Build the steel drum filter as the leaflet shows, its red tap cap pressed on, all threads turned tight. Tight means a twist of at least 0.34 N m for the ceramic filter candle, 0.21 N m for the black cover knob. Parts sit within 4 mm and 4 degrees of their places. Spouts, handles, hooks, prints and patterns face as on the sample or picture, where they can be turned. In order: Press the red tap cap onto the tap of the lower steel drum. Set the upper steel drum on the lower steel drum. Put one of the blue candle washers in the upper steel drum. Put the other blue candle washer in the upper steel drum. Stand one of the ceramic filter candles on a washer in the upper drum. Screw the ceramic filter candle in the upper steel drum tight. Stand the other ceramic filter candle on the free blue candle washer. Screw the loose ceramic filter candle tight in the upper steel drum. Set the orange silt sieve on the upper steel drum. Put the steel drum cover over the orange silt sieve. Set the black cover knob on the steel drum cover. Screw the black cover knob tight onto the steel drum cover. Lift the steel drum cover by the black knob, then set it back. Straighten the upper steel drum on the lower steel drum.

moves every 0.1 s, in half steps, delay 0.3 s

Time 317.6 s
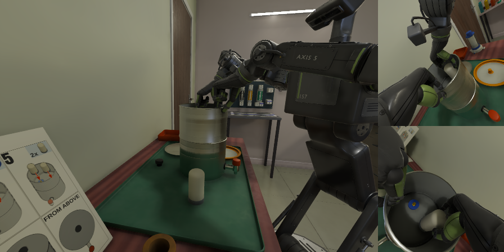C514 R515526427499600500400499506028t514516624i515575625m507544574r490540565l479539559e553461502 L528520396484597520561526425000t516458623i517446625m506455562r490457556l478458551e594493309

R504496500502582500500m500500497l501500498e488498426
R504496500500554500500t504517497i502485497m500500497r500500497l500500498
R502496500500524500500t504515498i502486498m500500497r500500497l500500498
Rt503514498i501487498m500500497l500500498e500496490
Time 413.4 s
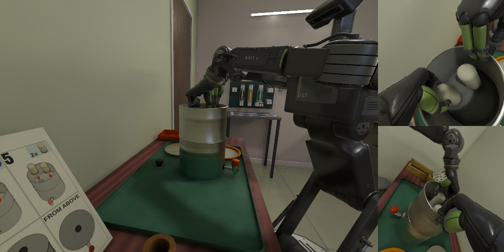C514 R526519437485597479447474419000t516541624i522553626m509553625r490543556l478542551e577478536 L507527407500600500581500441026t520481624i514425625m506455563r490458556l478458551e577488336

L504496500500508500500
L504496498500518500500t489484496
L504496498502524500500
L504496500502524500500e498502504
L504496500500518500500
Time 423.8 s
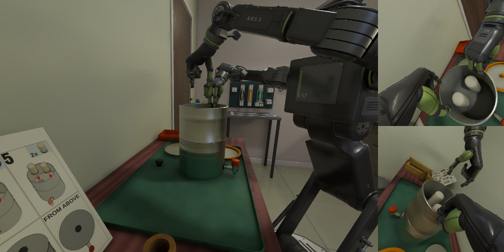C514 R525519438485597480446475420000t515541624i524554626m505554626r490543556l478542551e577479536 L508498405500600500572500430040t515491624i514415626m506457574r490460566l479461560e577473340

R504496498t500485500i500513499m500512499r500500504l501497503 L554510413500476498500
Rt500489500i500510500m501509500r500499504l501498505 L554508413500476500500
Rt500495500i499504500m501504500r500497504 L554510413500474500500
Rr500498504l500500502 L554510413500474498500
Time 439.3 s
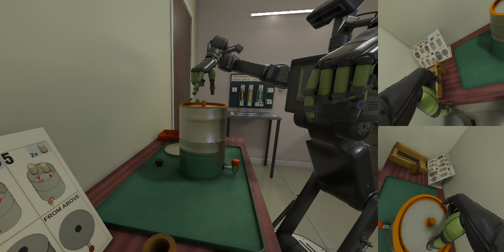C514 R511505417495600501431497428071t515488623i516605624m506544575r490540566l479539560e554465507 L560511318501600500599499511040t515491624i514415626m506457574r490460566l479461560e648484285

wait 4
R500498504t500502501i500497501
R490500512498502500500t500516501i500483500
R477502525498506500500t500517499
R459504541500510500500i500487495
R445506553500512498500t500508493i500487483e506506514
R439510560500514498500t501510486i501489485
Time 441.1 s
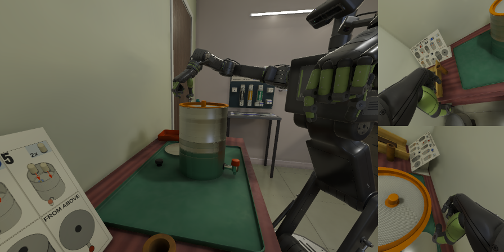C514 R489515441497600501417498444018t517523606i517567608m506544574r490540566l479539560e557473516 L560511318501600500599499511040t515491624i514415626m506457574r490460566l479461560e649484285

R499576544500514500500t500502499i500497499
R501576542500514500500t501512496i502489495m500500497r500500498l500500498
R503574540500514500500t500502499i500498499m500501500r501500500l500500499
R505576540500514500500t500499501i499504502l500500501
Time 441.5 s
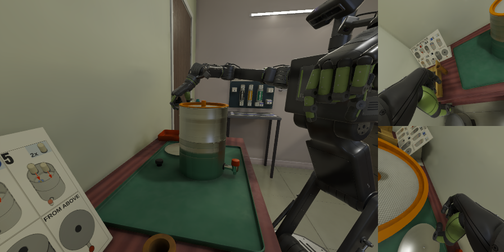C514 R487531452497600501411498454014t517525606i517565608m506543574r490540566l479539560e560478521 L560511318501600500599499511040t515491624i514415626m506457574r490460566l479461560e649484285

R505576542500514500500m500500502l500500501
R505576542500514500500r500500501e504520508
R503574542500514498500
R503574540498514498500
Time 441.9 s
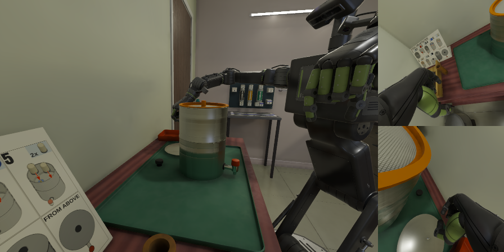C514 R487548461498600501407499464007t517530605i518562606m506544573r490540565l479539559e563485524 L560511318501600500599499511040t515491624i514415626m506457574r490460566l479461560e648484285

R505572538498514500500
R505554530500510500500
R503536520500506500500
R502516508
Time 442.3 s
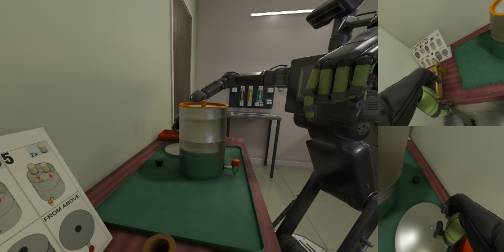C514 R487565470499600501403500474011t517528606i517565608m506543574r490540566l479539560e564490526 L560511318501600500599499511040t515491624i514415626m506457574r490460566l479461560e648484285

R502504502
hold
hold
R502496500
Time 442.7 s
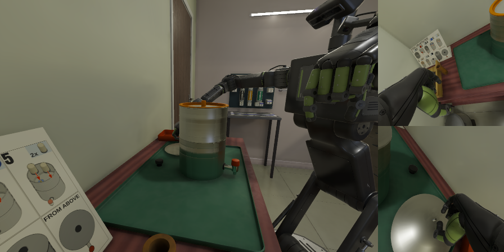C514 R488574475499600501402500479011t517528606i517565608m506543574r490540566l479539560e564493526 L560511318501600500599499511040t515491624i514415626m506457574r490460566l479461560e648484285

hold
R502496500
R502496498
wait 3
R502504500
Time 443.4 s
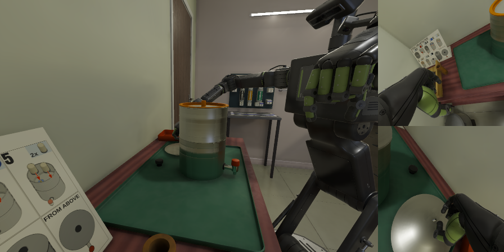C514 R488574474499600501402499479011t517528606i517565608m506543574r490540566l479539560e564493526 L560511318501600500599499511040t515491624i514415626m506457574r490460566l479461560e648484285

R504512498
R504518498t501503499i501497498m500500499r500500499
R502518500t500501500i500499500m499500500r499500500
R502514500t501504499i501496499m500500499r500500499l500500499
R502512500t501508497i501493497m500500497r500500497l501500497
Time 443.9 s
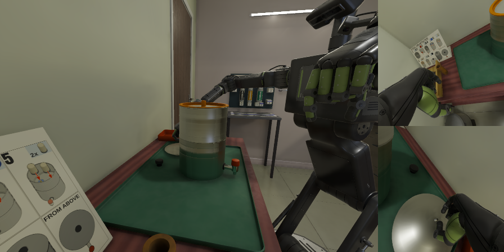C514 R488576474499600501402500479011t517528606i517565608m506543574r490540566l479539560e564494526 L560511318501600500599499511040t515491624i514415626m506457574r490460566l479461560e648484285

R502506500t500501500i500498500m500501500r500501500l501500500
Rt499498502i499502502m500500502r500500501l500500501
Rt499496502m500500502l500500502
Rt500503501i500496501m500500501r500500501
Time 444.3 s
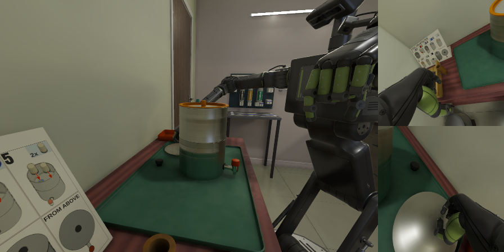C514 R488579474499600501402500479002t518534604i519560605m506543572r490540564l479539558e563496525 L560511318501600500599499511040t515491624i514415626m506457574r490460566l479461559e648484285

hold
hold
Rt500503500i501495500
Ri501495500
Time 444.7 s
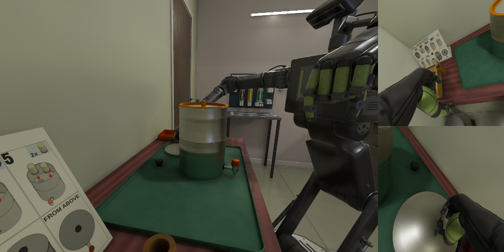C514 R488579474499600501402499479004t517533606i518560608m506543574r490540566l479539560e563496525 L560511318501600500599499511040t515491624i514415626m506457574r490460566l479461560e648484285

Rt500502500i501495500
Rt500502500i500496499
Rt500498500i500499500
Rt500502498i500496497m500500499r500500499l500500499
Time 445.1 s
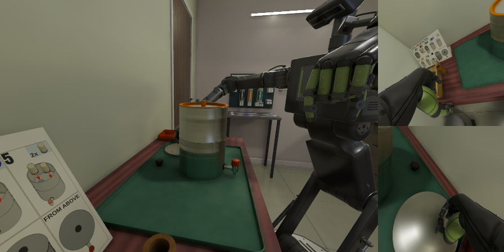C514 R488579474499600501402499479000t518537606i519554608m506543574r490540566l479539560e563496525 L560511318501600500599499511040t515491624i514415626m506457574r490460566l479461560e648484285

Rm500500498r500500498l500500498
Rt500504498i501495498m500500497r500500497
Rt501505498i501495498m500500497r500500497l500500498
Ri501494497m500500497r500500497l501500497
Rt500507497i501494496m500500497r500500497
Ri501493496m500500497r500500497l501501498
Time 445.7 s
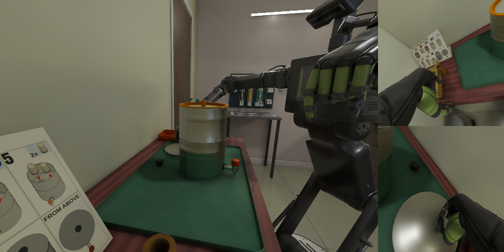C514 R488579474499600501402499479000t518536606i519552608m506543572r490540564l479539558e563496525 L560511318501600500599499511040t515491624i514415626m506457574r490460566l479461560e648484285

Rt501507496m500500497r500500497l500501498
hold
Rm500500497r500501497l500501498
hold
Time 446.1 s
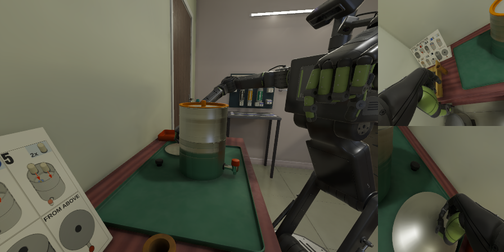C514 R488579474499600501402499479000t517536606i519552608m506544568r490540560l479540555e563496525 L560511318501600500599499511040t515491624i514415626m506457574r490460566l479461560e648484285

R502494502
R502486502m500501498r499501499l500501498
R502476500e500486502
R502470498
R502466500r500502499
